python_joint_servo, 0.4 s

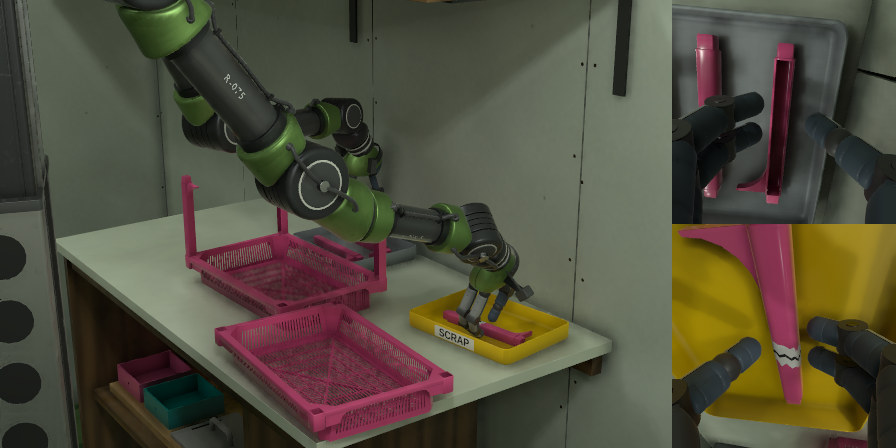R joints -21 30 42 42 -29 147, 634 76 28, 0 33 -94, -86 -48 -17, 31, tips 0 -24 145, 12 24 146, -12 24 147. L joints 38 24 64 5 -49 158, 537 601 76, -8 13 -99, 93 37 -3, 28, tips 0 23 146, 12 -22 147, -12 -22 147. Torso joints 732. Base. Camera 28 -1508 758, 20 93 -31, 98 -22 -2
right.servo_j([-0.364, 0.520, 0.728, 0.733, -0.506, 2.573])
right.gripper.move(0.031)
right.move_thumb(0.000, -0.024, 0.145)
right.move_index(0.012, 0.024, 0.146)
right.move_middle(-0.012, 0.024, 0.147)
left.servo_j([0.666, 0.416, 1.118, 0.088, -0.860, 2.759])
left.gripper.move(0.028)
left.move_thumb(0.000, 0.023, 0.146)
left.move_index(0.012, -0.022, 0.147)
left.move_middle(-0.012, -0.022, 0.147)
torso.move(0.732)
base.move(0.000, 0.000, 0.000)

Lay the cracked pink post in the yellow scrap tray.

right.servo_j([-0.347, 0.460, 0.913, 0.624, -0.614, 2.696])
right.gripper.move(0.033)
right.move_index(0.012, 0.025, 0.147)
left.servo_j([0.680, 0.432, 1.012, 0.108, -0.772, 2.729])
